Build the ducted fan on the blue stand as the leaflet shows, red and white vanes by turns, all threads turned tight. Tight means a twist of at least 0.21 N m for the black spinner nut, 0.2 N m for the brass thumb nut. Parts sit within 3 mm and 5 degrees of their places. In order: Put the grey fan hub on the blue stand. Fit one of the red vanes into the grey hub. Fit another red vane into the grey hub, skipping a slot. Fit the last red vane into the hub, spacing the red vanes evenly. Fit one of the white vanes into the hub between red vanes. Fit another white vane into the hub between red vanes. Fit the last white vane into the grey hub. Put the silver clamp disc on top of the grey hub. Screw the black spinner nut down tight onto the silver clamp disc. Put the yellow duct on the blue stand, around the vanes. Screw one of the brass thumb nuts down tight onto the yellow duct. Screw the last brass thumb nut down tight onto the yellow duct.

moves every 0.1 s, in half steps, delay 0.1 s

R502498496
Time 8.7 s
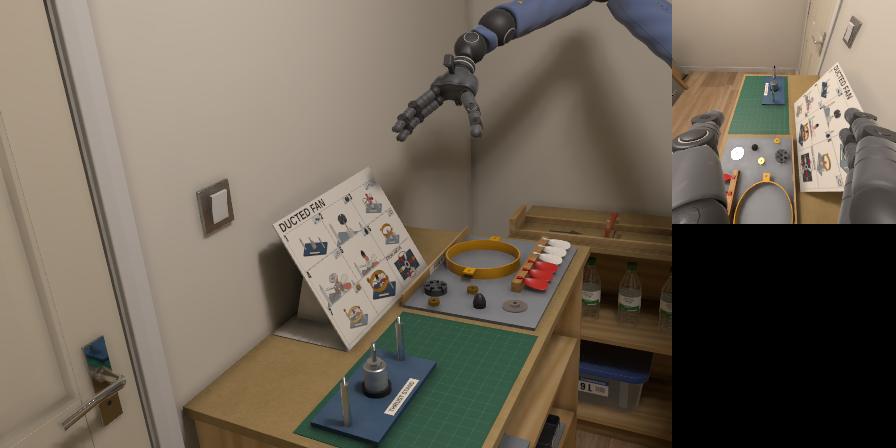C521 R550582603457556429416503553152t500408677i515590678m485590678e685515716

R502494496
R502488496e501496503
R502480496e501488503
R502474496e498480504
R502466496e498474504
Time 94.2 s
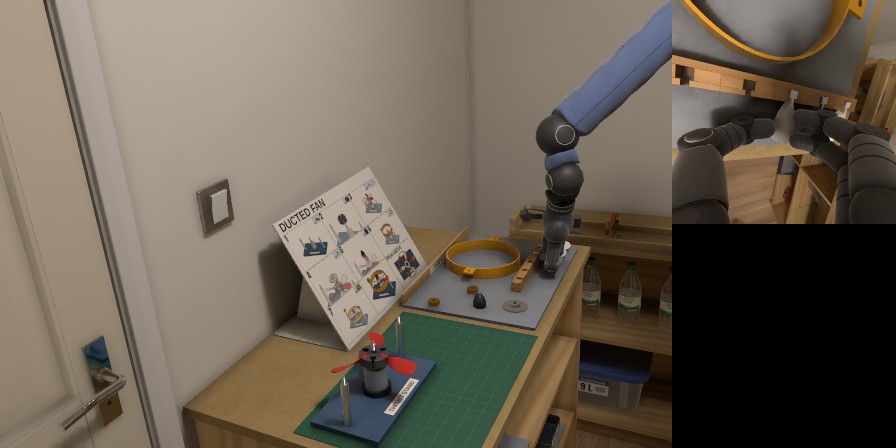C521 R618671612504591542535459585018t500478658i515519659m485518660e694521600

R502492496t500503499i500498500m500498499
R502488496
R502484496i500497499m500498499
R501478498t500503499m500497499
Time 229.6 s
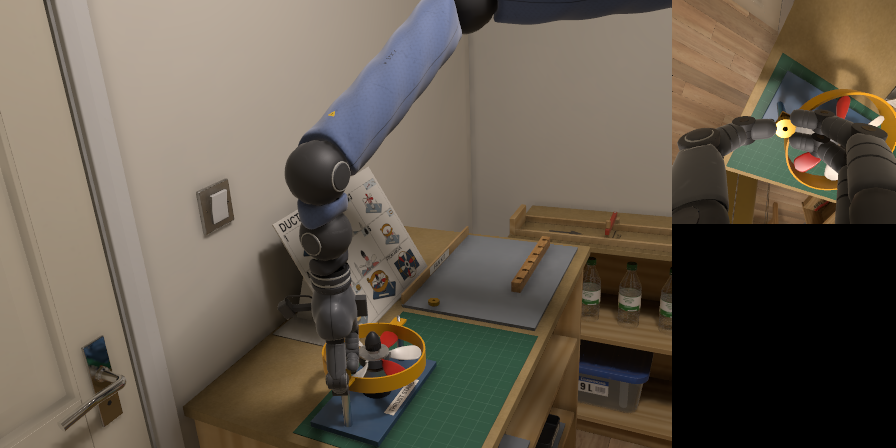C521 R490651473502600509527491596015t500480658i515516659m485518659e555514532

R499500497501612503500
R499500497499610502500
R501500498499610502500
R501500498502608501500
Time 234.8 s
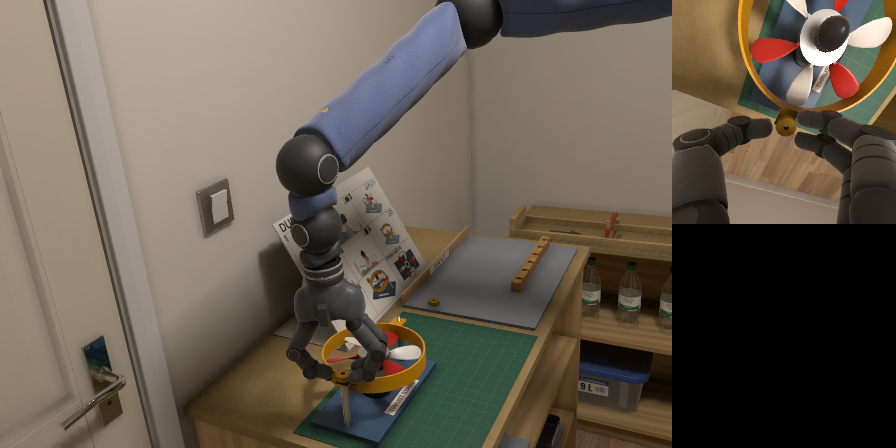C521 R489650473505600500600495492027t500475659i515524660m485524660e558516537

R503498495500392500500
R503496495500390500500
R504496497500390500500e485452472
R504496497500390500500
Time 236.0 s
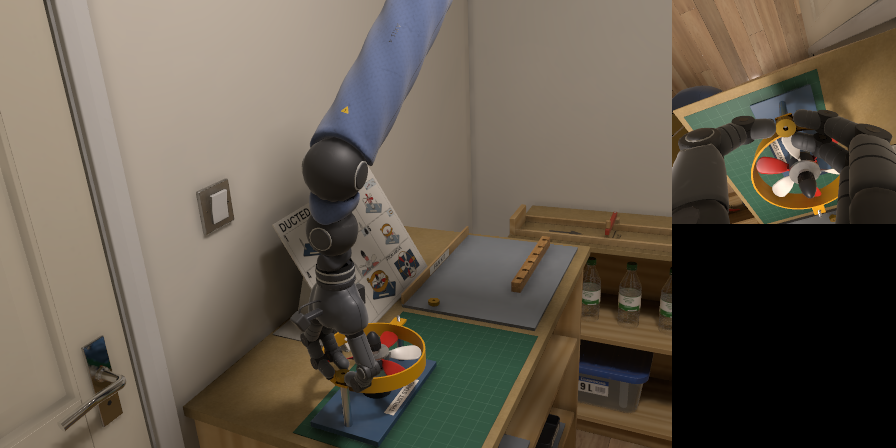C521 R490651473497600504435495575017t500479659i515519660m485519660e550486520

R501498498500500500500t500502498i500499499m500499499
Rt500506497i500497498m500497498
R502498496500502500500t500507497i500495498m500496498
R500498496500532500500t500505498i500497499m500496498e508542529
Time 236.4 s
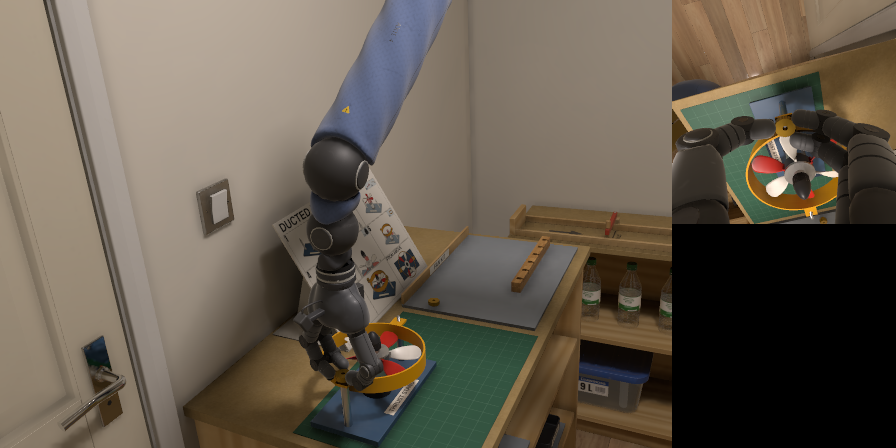C521 R490651473497600504434495575016t500479658i515518659m485518660e550486520

R500498496500574500500i500497499
R499498497500602500500i500497499m500494498
R499498497502608501500t500504498i500496498m500494497
R499498497502608501500t500506498i500495498m500493497
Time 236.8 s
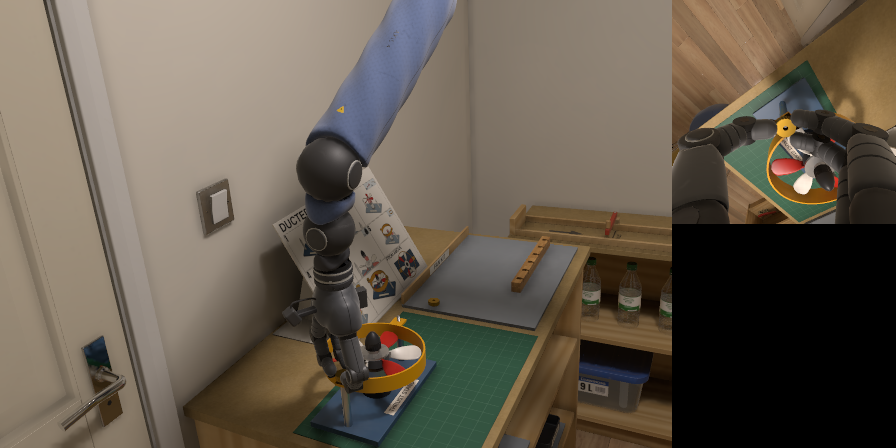C521 R490650473500600505483495598015t500480658i515517659m485518660e553497527

R499498497502610501500
R499498497502610501500
R499500497502608501500
R499500497502606501500
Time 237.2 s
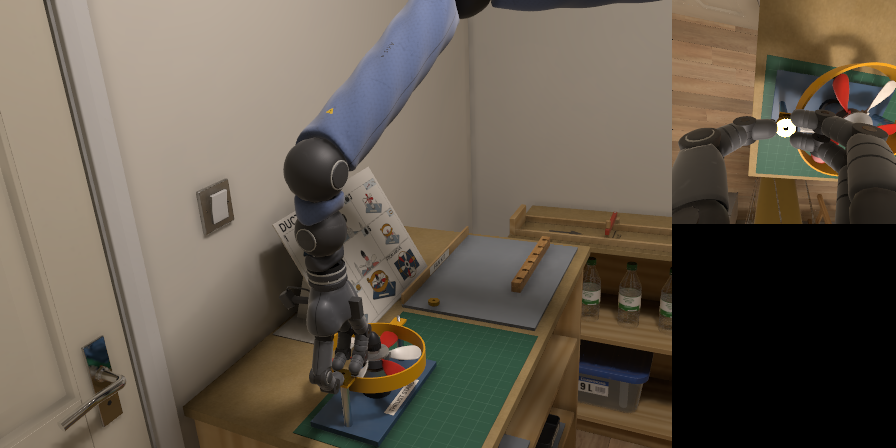C521 R489650473503600505559494581014t500481658i515517660m485518660e555508532

R501500498501600503500e507534513
R501500498499594502500
R501500498500596500500
R501500498500602500500
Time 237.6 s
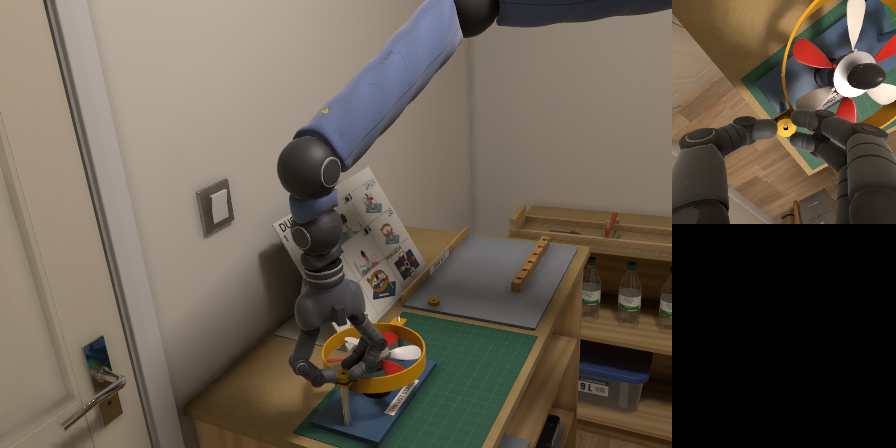C521 R489650473505600501598495520014t500481658i515517660m485518660e558516536

R501500498502606501500e518544521
R502500496502606501500
R502500496502604501500
R502500496500602500500
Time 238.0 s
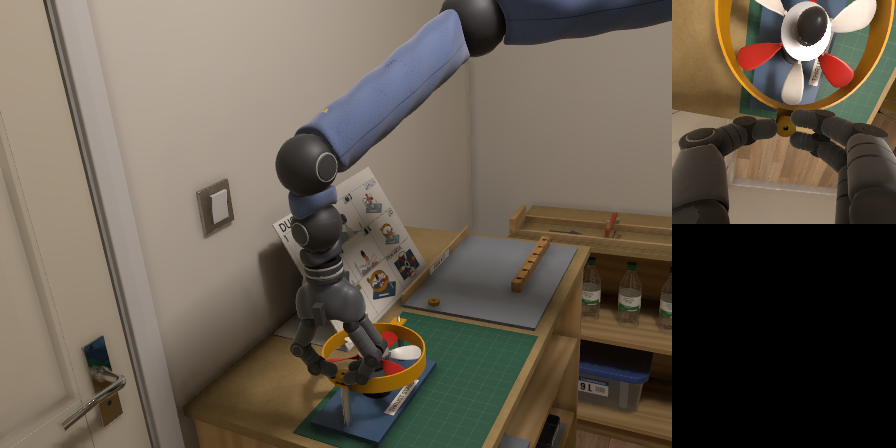C521 R489650474505600498584495447014t500481658i515517660m485518660e562525541

R502500496500602500500
R502500496502602501500e518538514
R500500496502600501500
R500500496501598503500
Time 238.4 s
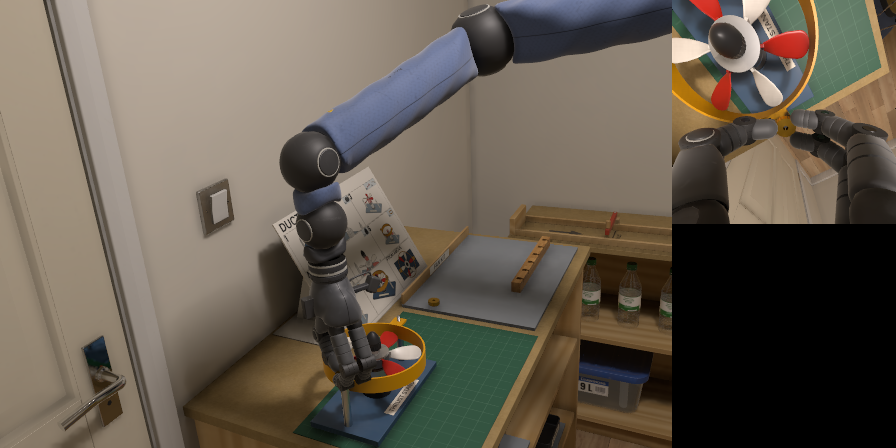C521 R490650474502600495534495406014t500481658i515517660m485518660e565531544

R500500496501598503500
R500500496500600500500e512534504
R500500496500600500500
R500500496502598501500
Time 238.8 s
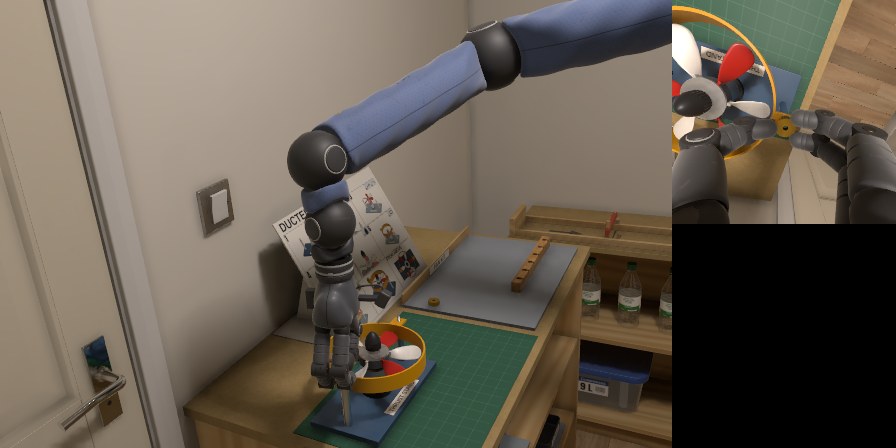C521 R490651474498600495454495411014t500481658i515517660m485518660e570540547

R500500496502596501500
R500500496500594500500e506526497
R500500496500594500500
R500500496502594501500t500505498
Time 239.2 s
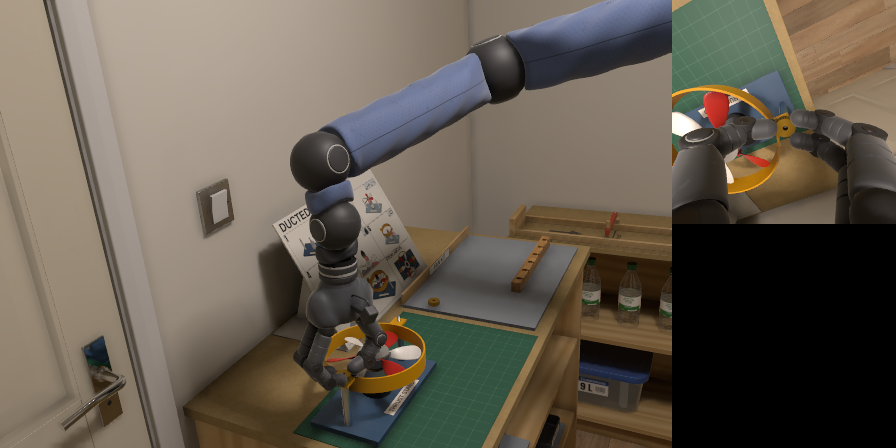C521 R490651473496600498408495462014t500480658i515517659m485518660e571546546

R500498496502596501500t500503499i500498499m500497499
R500500496502596501500t500499500i500501500m500501500
R500500496500582500500t500498500i500502500m500502500e497512489
R500498496500548500500t500497500i500504500m500503500
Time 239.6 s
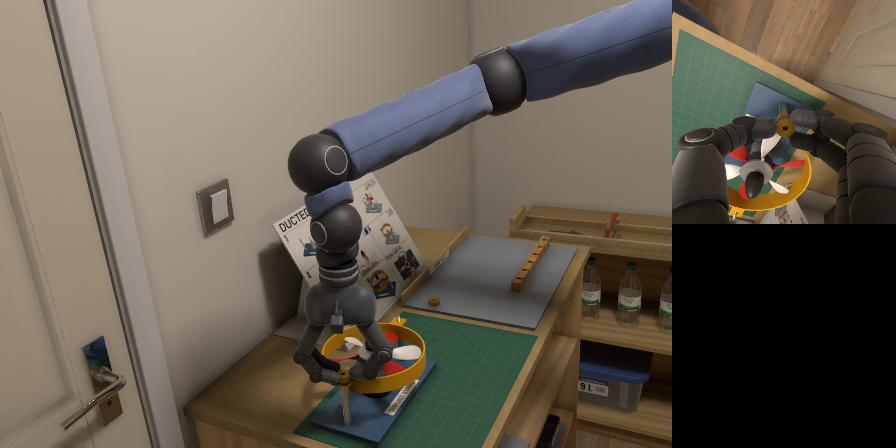C521 R490651473495600502405495530016t500479658i515517659m485519660e571550544

Rt500496500i500505500m500504500
R502498496502502501500t500496500i500505500m500504500
hold
hold
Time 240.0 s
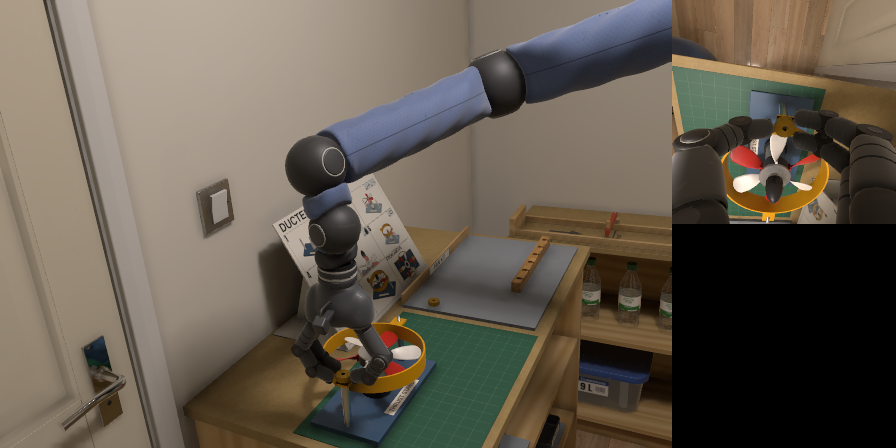C521 R490651473496600503410495543024t500475658i515521659m485522660e571550544

Ri500501501
hold
hold
R500498496
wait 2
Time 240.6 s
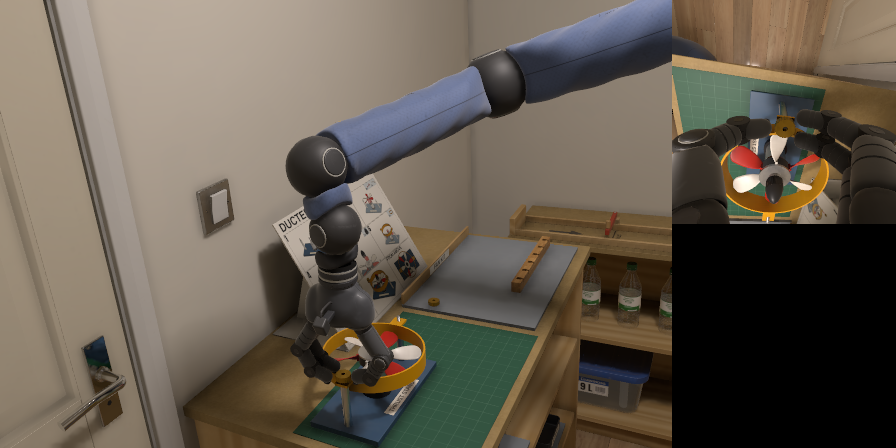C521 R490651473495600503410495542027t500474658i515524660m485524660e571550543

hold
R503496499500460500500e496476507
R503496499500418500500
R500494500498402499500
R503496499498402499500e499474511
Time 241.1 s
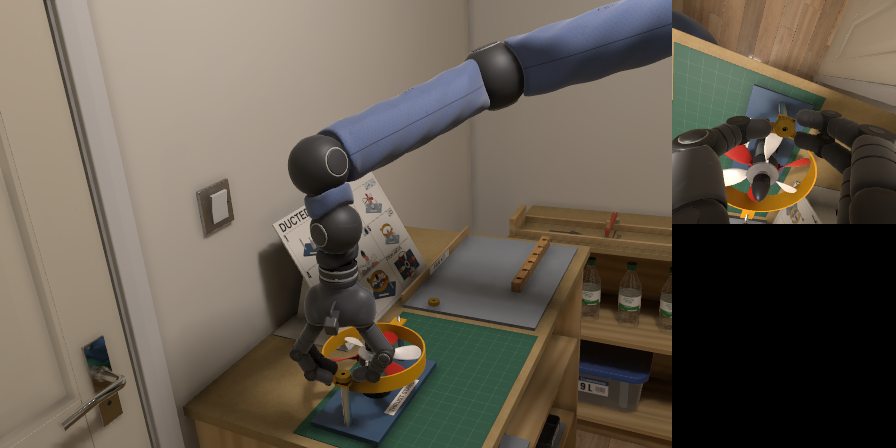C521 R490651473495600501400495506027t500474658i515524660m485524660e570545545

R502496501500402500500
R500496500500402500500
R499496497498400499500
R499496497498400499500e489470499
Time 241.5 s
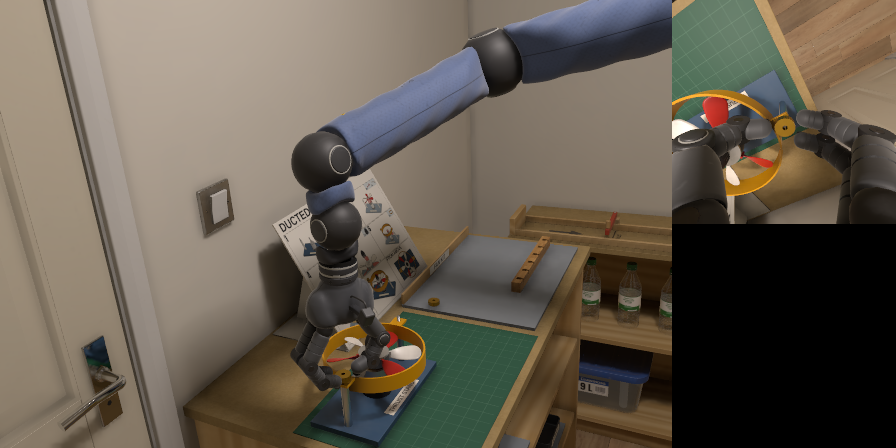C521 R490650473496600497421495438027t500474658i515524660m485524660e570539547

R501498498501400498500
R499498497500402500500
R498496499500402500500
R498496499500402500500e482464486
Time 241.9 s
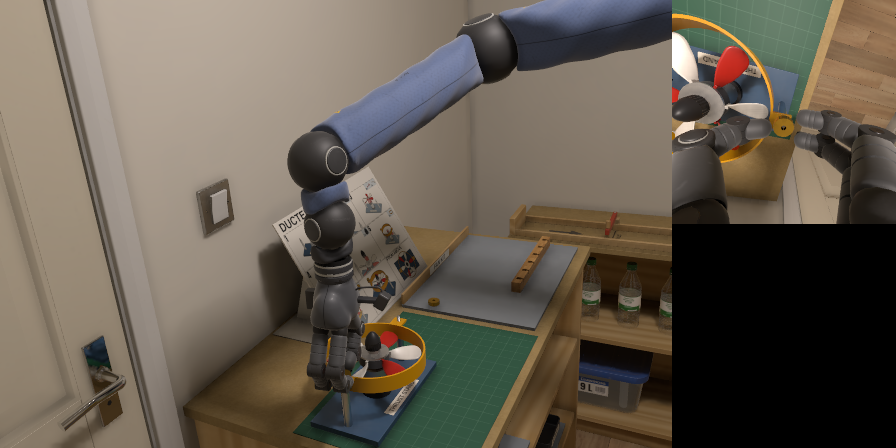C521 R490651473499600495483495402027t500474658i515524660m485524660e567532546

R499496497501402498500
R500496496501402498500
R500498496498398499500
R499498497498398499500e477462475
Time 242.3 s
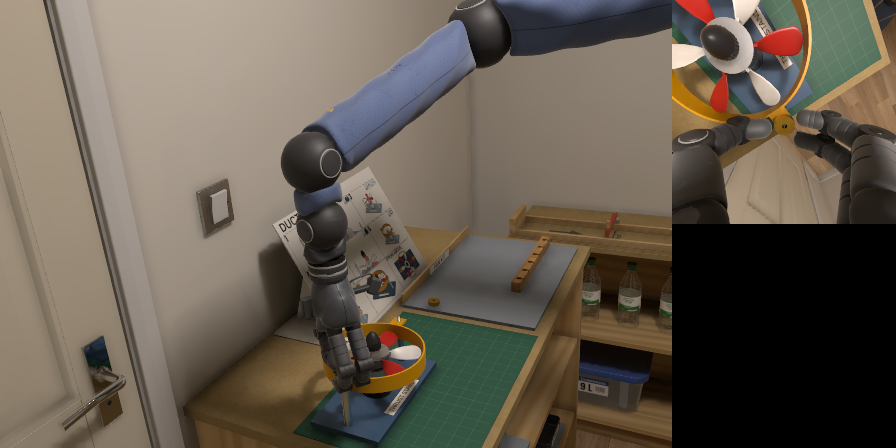C521 R489650473502600496545495411027t500474658i515524660m485524660e563526543

R499496497500398500500
R500496496500396500500
R501498494500394500500
R501496494500394500500e478456468
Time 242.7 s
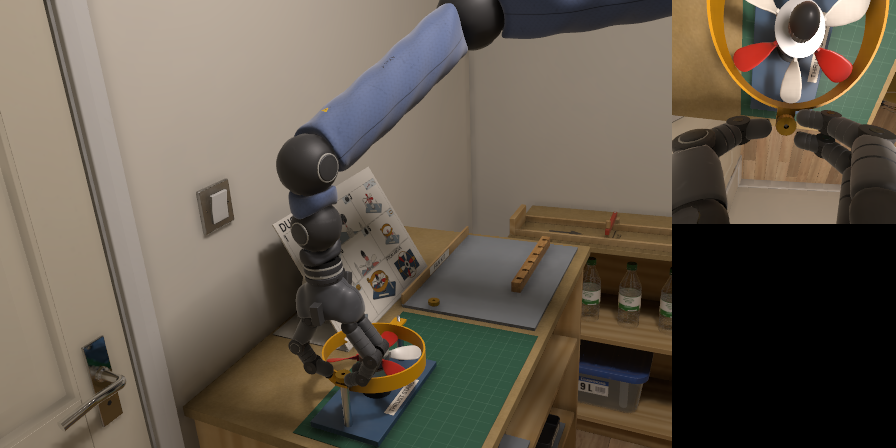C521 R489650473505600498594495466027t500474658i515524660m485524660e559517538

R502496496500392500500
R502496496500392500500
R502496496500392500500
R503496495500392500500e482450466
